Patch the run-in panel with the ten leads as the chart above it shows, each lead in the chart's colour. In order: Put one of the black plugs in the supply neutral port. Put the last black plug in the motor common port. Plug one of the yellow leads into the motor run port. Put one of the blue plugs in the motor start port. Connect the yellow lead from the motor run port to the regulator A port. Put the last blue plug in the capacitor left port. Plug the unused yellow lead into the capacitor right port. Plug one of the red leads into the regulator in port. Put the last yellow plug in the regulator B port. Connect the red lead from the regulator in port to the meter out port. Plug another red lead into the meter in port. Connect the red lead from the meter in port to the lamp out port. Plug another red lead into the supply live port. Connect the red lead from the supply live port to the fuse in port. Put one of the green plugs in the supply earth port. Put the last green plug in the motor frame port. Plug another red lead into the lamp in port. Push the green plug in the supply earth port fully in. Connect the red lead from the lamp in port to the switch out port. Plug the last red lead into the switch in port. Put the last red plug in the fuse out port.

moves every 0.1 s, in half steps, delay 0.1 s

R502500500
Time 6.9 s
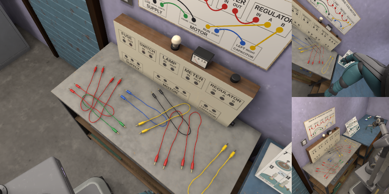C560 R490610248500600500582500557081t513490603i518589604m503590605e406608222

Rm500499500
Ri498500500m500484499
Ri496500500m500463488
Ri496500500m501452468
Ri497500500m502462462
Rm502482471
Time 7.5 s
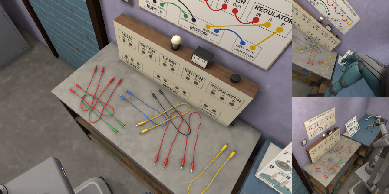C560 R490610248500600500582500557066t513490603i514589604m504547587e406608222

hold
Rm500498494
Rm500499496
Rm500500497 B505501505
B516504518
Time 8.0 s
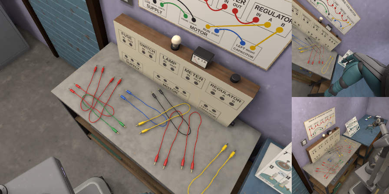C560 R490610248500600500582500557060t513489603i513589604m505536564e406608222

B532508535
B545512550
B555514560
B558515564
B556515562
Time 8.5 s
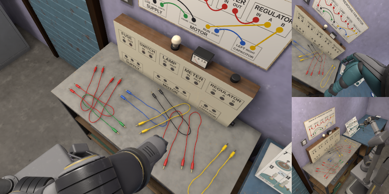C560 R500610279500600500573500568061t513489603i513589604m505537563e419608238

B548513553
B536509539
B520505522
hold
hold
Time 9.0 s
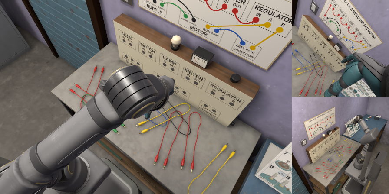C560 R506610309500600500563500578061t513489603i513589604m505537563e433608259

hold
R502500502
hold
hold
hold
R503514514t500503501i499497501
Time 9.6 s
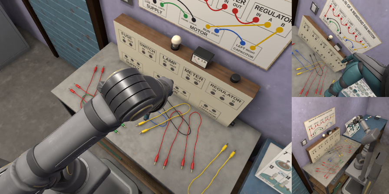C560 R505610308500600500563500578061t513489603i513589604m505537563e432608259

R503528524t500509501i499492501
R503528524t500511501i500489501
Rt500512500i500488500
R500506506t500511500i500488500
Rt500512500i500487500
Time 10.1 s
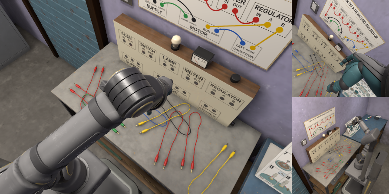C560 R505614311500600500563500578042t513502604i513576605m505537563e432608259

Rt500514500i500487500
Rt500512500i500488500
Rt500510500i500495500
Rt500503500i500498500
Rt501509498i502487497m500500499
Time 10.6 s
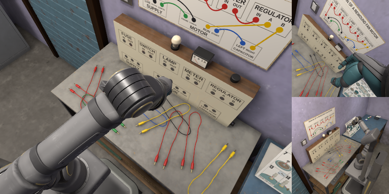C560 R505614311500600500563500578018t513518605i513561605m505537563e432608259

Rt500501500i500498500
R504498504500504498500t501509498i501491498
R511496514496510494500t501521493i502483493m500500497
R519494527493522486500t499498501i499504501m500500501
R532494547489534476500t499493502m500500501
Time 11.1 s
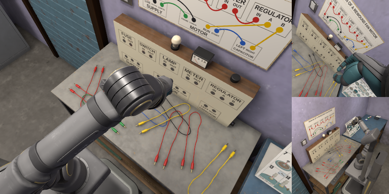C560 R506614312502600499565500576000t514532601i514545601m505537561e431608259

R545498566486544467500
R562508587486550457500
R579526608486550451500e483482603
R596554630489542446500e498488620
R611598647492530448500
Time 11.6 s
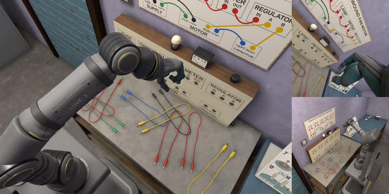C560 R517615327525596486584486553014t513521605i513559605m505537562e427604272

R620654659498516458500e546514630
R618716661507500474500e574530623
R599776653518486495500e599546607
R566826635533474518500e620560584
R523838609548470542500e631568552
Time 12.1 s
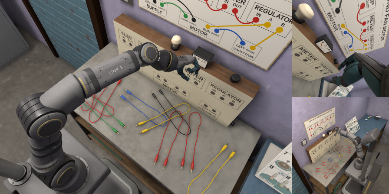C560 R539651358543589485582468547015t513520605i513559605m505537562e436607298

R478810583561470559500e627568518
R441750561571474571500
R416684546574480575500e602558463
R406624538574484575500e586550448
R401578533568486573500e571546443
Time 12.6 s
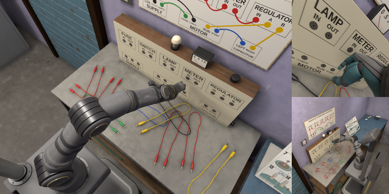C560 R532704374504595529584481550015t513520605i513559605m505537562e460620303

R405544525561488569500e559540443
R419518518551490560500e546534448
R437502513540490546500e532526458
R458494508527494531500e521518471
R478494503515496517500e511510483
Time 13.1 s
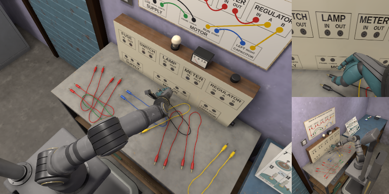C560 R514711380464572560585498553015t513520605i513559605m505537562e472627293

hold
hold
R500500500
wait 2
R500532500
R500564500
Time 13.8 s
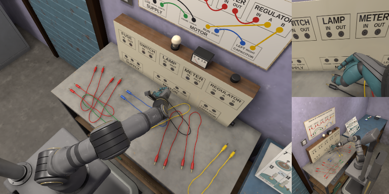C560 R512710380460567563584500554015t513520605i513559605m505537562e473629290

R500592500
R500596500
R500570500
R500540500
hold
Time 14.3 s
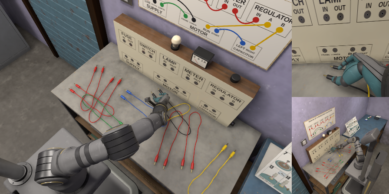C560 R512725380460567563584500554015t513520605i513559605m505537562e479639292

hold
hold
hold
R494504510
R487512521
R481524529
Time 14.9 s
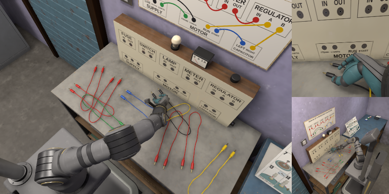C560 R512728381460567562584500554015t513520605i513559605m505537562e480640292

R481532529
R485532523
R491528514
hold
hold
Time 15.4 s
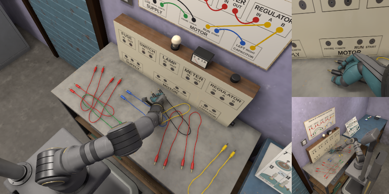C560 R509733385460567563584500554015t514520605i513558605m505537562e481644296

hold
hold
Rt498506500i499495500
R498508502
hold
Rt499506500i500494500
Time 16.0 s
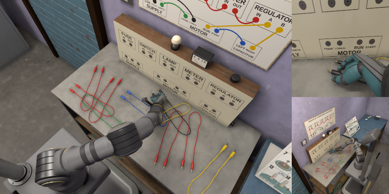C560 R509733386461567563584499554010t514524605i513557606m505537562e481644296

Rt499506500i501493500
Rt499506499
Rt498506499i500491499
Rt498506499i500491499
Rt499502499i500494498
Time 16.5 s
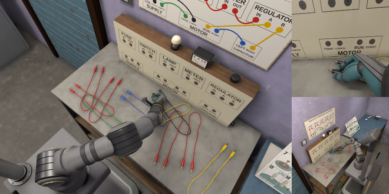C560 R509733386461567563584499554002t514530605i514553607m505537562e481644297

Rt500505498i501491497m500500499
Rt500510496i501487495m500500497
Rt500511496i501486495
Rm500500497
R498508498498500502500m500500497
hold
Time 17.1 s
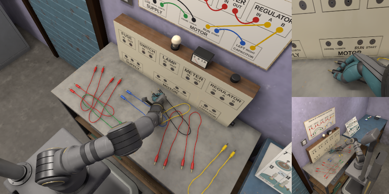C560 R509732386461567563584499554001t513531604i513551606m506537559e481644297

hold
Rm500500497
hold
R496504496
R496496494m500500498
R496478490
R495456484
R497434482t501509497i502489496m500501498
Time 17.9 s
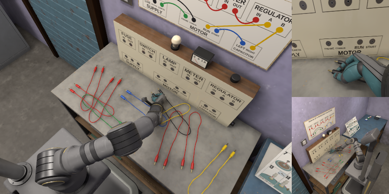C560 R508732385460567563584500554001t513530604i513551606m506537554e481644296

R497424478t500506499i501492498m500501499
R497432480t500505499i501494498m500500501
R497456488
R498480494m500499502
Rt501507498m500500502
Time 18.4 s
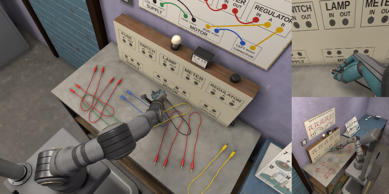C560 R508719382460567563585500553002t513529605i513550606m506537554e477633291

hold
hold
R492486506
R479474515500502500500
R455468532500514504500
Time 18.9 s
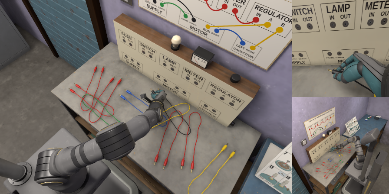C560 R507718382460567563584500554002t513529605i513551606m506537556e476633291

R436470543500526506500
R420476554498542510500
R413482558499554512500
R411486560497564514500t502507498
R413488558497568514500t502508497i501493498
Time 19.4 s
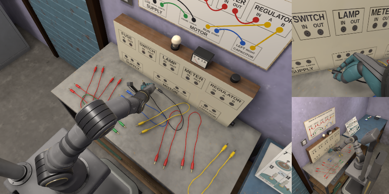C560 R494713392471565570594506534002t513529605i513551606m506537556e464623302

R415488558497570514500t502509497i501491498m500500499
R417488556499568514500t502510497i502490497m500500498
R417488558499568514500t501511496i502488496
R417492566499568514500m500500498
R417500576499570516500
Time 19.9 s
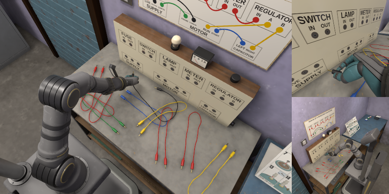C560 R478710403499565576598515488001t514530604i513550606m506538554e438618320

R432514591497572518500
R453530602497574520500t501508497i501491497
R480538595497562518500t502510497i502490497
R504540576497542512500t502511497i502489497
R514526547500522508500t502512496i502488496
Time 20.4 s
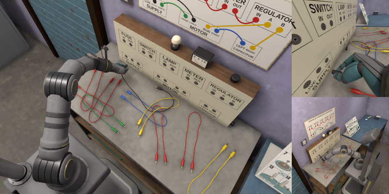C560 R468714422527568569580524445001t513530604i513550606m506537553e430633336

hold
R508502508t501510497i501489496
R504500502t501507498i501492497
Rt501505498i501494498m500500501
Rm500500502
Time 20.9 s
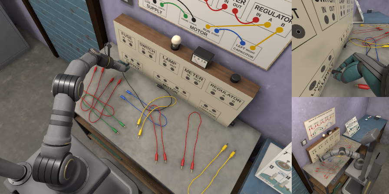C560 R470717426530568567575526440001t513530604i513551606m506537553e431643341

hold
hold
hold
R506496508498502500500t501507498i501493498m500500501
R511496516498506500500t501508498i501492498
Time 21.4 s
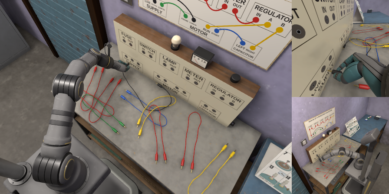C560 R470717426530568567576526440002t513530604i513551606m506537555e431643341

R515496519m500500499
R515498515
R513500511i501491497
R508500510
R508502508
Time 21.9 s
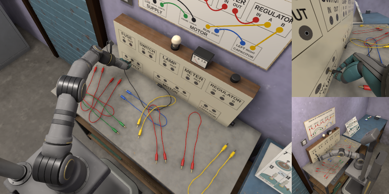C560 R473717430532569566574526438001t513530604i513551606m506537554e432647343

R508500508
R508500508
R506500508
R506500506t503510497i502490497m500500499
R506498504t503512496i502489496
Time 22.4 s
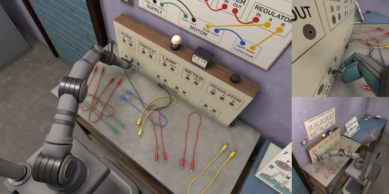C560 R474717431531569566574526438001t513530604i513550606m506537554e432650343

R506498504t503513496i502487496
Rt503515495i502485495
R504500504t504516494i503484494
R506500504t504516494i503483494
Ri503483493
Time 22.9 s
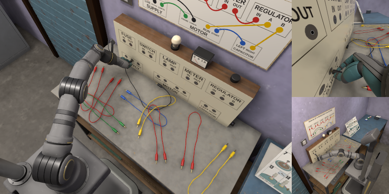C560 R474717432531569566574526438000t513531604i513550606m506537553e432651344

hold
hold
R504500500t502512496i502487496
R504500498498500502500t501504499i501496499
R500500494496498504500t500499500i500501500
R495500488490498508500t500499500i500501500
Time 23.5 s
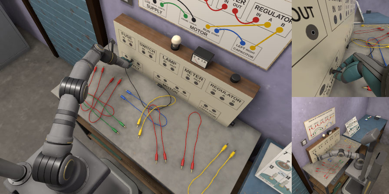C560 R474717432531569565574526438001t513530604i513551606m506537553e433651344

R489502482486496511500t500498500i499502500
R487502479485498513500t500498500i500502500
R489500482488498511500t500496500i500504500m500500501
Rt500495499m500499504
Rt500497500
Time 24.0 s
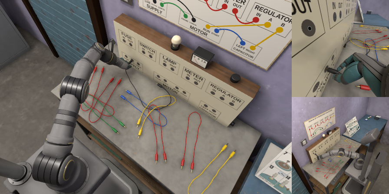C560 R472717429525576560573526437007t513526605i513554606m506537554e434649343

Ri500500499m500498504
Rm499500505
hold
hold
Rm500500502
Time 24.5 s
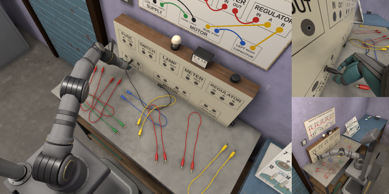C560 R472717429524576560573526437010t513523605i513555605m505536561e434649343

R502498498m500500502
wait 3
Rt500506500i500496500
hold
hold
Rt499505500i500496500
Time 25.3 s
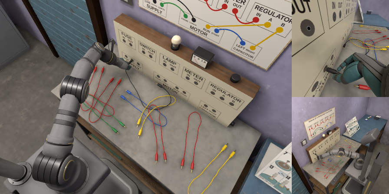C560 R472717428524576560573526437004t513528605i513552605m505536563e434649343

R502500498i500496501
Rt499500499i500496500
Rt500499499i501495500
Ri501493499
R506498504t501506499i501494498
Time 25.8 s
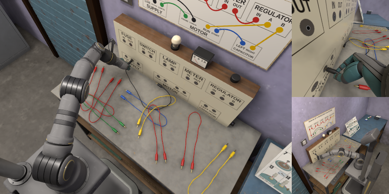C560 R472717428525576560573526437001t512529604i513548606m505536563e434649343

R510498510t502514496i502489495m500500498
R515496513t502516495i502489495m500500497
R517496517t503516494i503485493
R517496517t504517494i504482492m500500497
R515496515t504520492i504479490m500500497
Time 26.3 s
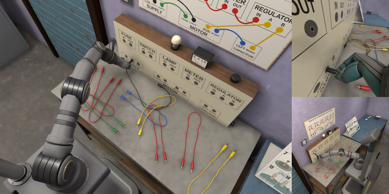C560 R473717430524577559573526437000t511532604i514547605m505536560e435651343

R515496513t504523490i504477488
R515498511t505525488i505475486m500500497
Rt506526487i506474485
Rm500500497
hold
hold
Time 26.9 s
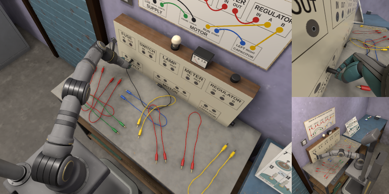C560 R473717430524577559573526436000t510533604i514546605m505537555e435653344

R506496504t506523489i505478488
R500498498t504509496i502491496m500500502
R498498496t503493500i500507500m500500504
R500494494500498500500t502488501i499513501m500499505
R499476484500498500500t502487501i499514501m500498504
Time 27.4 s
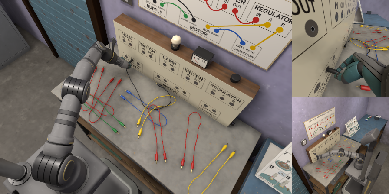C560 R473717430525577559573526437000t511530604i514548605m505536557e435651343

R500454468500496500500t501490501m500499503
R511434437500490496500t501496500i500503500m500500502
R530426406500482492500t500499500
R558442381498476490500t500501500m500501501
R580468368497472488500i500499500m500501501
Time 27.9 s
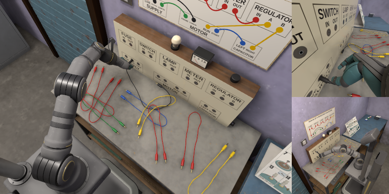C560 R475707420523576561578524442016t513519604i513560606m505535561e436636337

R596496365497468488500m500501501
R602514369497466486500
R604522371497466486500
R604524371497464486500
R604524373497466486500
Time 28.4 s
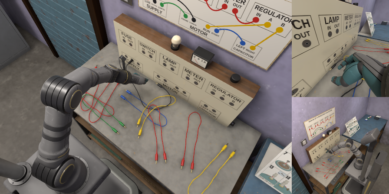C560 R494706395516574565591515461015t513520605i513559606m505536562e439618319

R602526375495466488500
R602532379495466488500
R605538387497466488500
R606558419499466488500
R606578457499468488500
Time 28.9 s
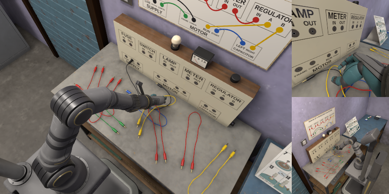C560 R515712370508575566598506482015t513520605i513559606m505536562e450616309

R588584496500474490500
R565576521500482492500
R535550524
R515526519
hold
